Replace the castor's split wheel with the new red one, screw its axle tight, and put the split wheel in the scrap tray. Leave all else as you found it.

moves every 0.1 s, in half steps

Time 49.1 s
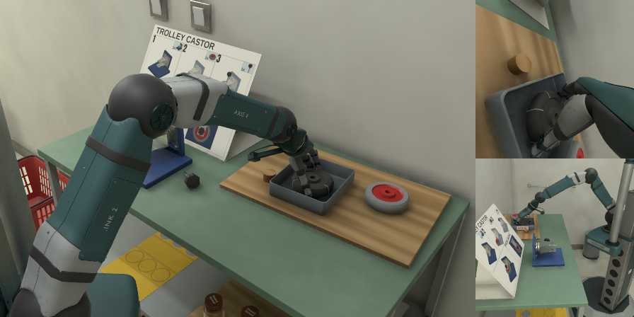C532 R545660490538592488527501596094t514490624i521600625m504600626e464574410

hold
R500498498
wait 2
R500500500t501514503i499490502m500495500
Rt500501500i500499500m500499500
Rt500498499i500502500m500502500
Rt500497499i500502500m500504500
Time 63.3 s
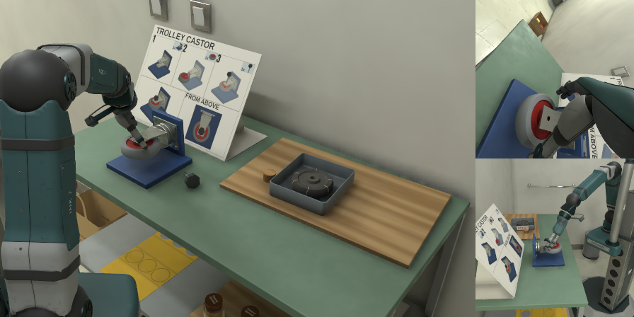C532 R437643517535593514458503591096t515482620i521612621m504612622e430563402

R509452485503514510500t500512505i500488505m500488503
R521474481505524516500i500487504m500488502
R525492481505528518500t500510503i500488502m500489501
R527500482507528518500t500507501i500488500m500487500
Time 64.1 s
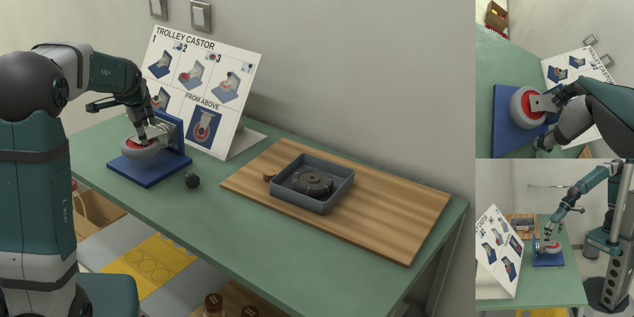C532 R445637509514598512496488599069t515501625i521585625m504586625e432560391

R529504480509528521500t500511500i500496500m500496500
R529504480509530521500t500501500m500498500
R531506480509530521500t500509500i500491500m500494500
R531508480509528521500t500501500i500498500m500499500
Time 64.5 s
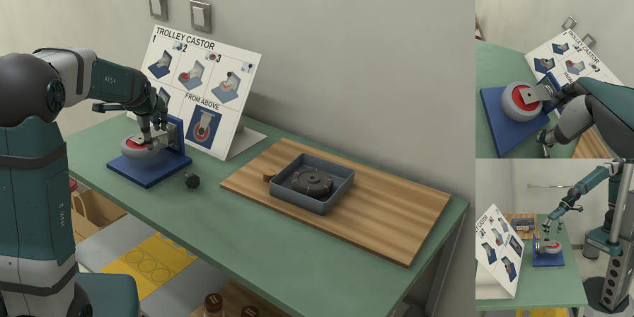C532 R451638505502599517521483596056t515509625i521580625m505582625e432559387

R529510478509528519500t501512499i500493499m500496499
R529510478509528519500t500499500i500504500m500501500
R529512478509528521500t500499500
R529514478511528521500
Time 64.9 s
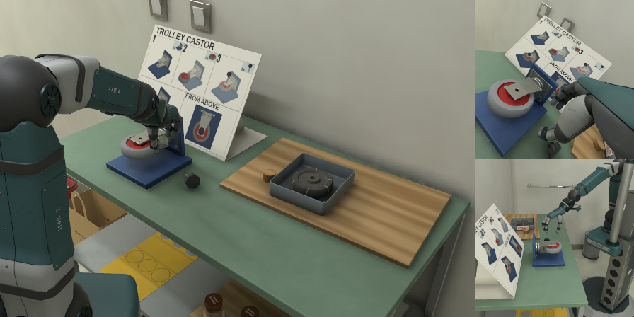C532 R457641501491596525544482588050t515514625i521579625m505580625e432559384

R531514478511528519500
R529514478511528519500
R529518478511528521500
R529520478513528521500
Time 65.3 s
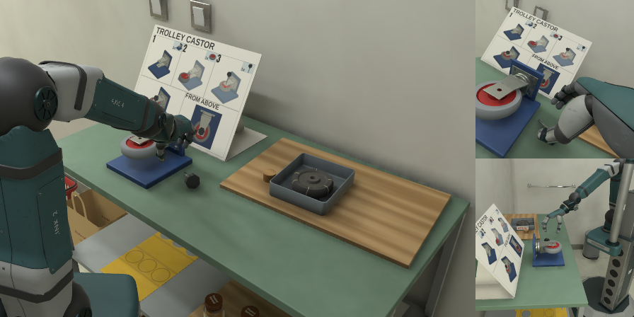C532 R462644497482592536564483575053t515513625i521581626m505581625e432558381

R529520478513526519500
R530522476513526519500
R530522476513526521500
R529522478513526521500
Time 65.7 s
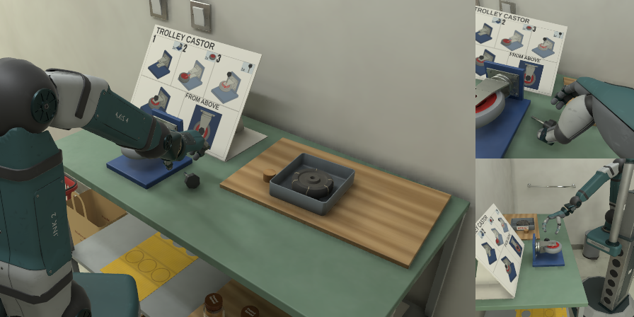C532 R468648492477584549580488559053t515513625i521581626m505581625e432558381

R529522478515526521500
R528522476515526521500
R527522478513524519500
R525520479513522517500
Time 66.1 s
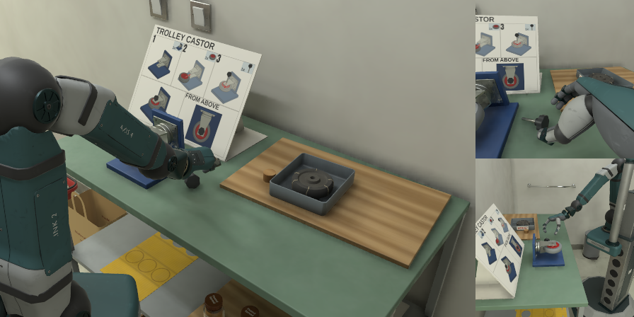C532 R474653488475574562591496541053t515513625i521581626m505581625e433558382

R519514485509516513500
R511508489506510506500
R506504494
hold
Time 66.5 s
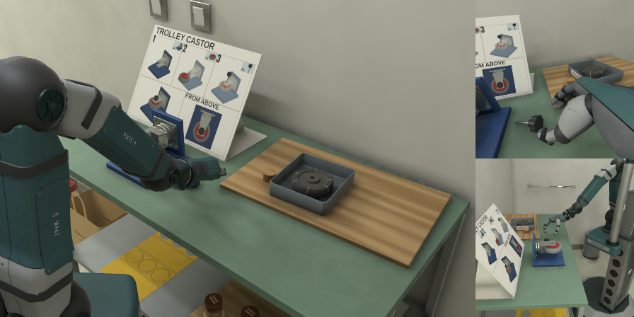C532 R476655486476569568594500533053t515513625i521581626m505581625e434559383

R502500500500500500500
hold
R500502502t500501500i500499500
R495508510500498500500
R493516520498496500500
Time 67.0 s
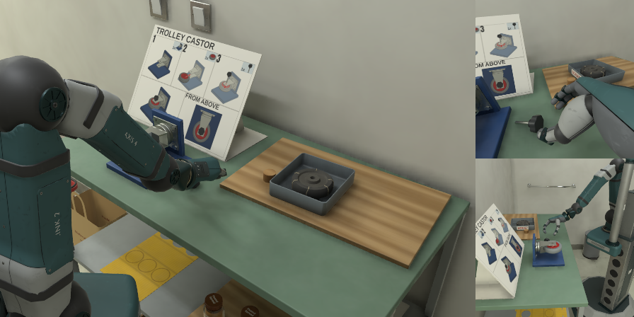C532 R476655487476569568594500533052t515513625i521581626m505581625e435559384

R490524525498494500500
R490528527498494500500
R490524525498494500500
R493520520
